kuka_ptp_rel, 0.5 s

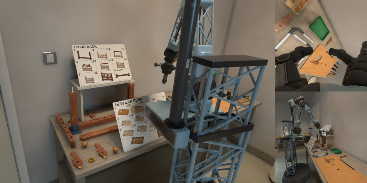R joints 9 10 -3 140 48 -8 -29, 600 -139 1059, 55 -22 -81, 67 -47 58, 46, tips 0 -36 158, 30 125 156, 0 34 160, -30 125 156. Torso joints 532. Base. Camera -628 640 1469, 85 -38 -35, -39 -92 6

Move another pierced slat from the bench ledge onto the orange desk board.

PTP_REL {A1 -9.57, A2 -3.60, A3 -2.20, A4 -1.01, A5 35.70, A6 -1.65, A7 -24.11}
GRIP(46.2)
